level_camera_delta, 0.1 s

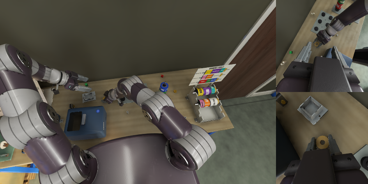R -250 884 496, -61 76 23, 35 0 93, 42. L -294 628 446, 59 76 27, 41 0 -91, 69. Base. Camera 905, 0 85 53, 100 0 0

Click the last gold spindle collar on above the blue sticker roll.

R501496500500500500488 L500500500500500500500 B500500500
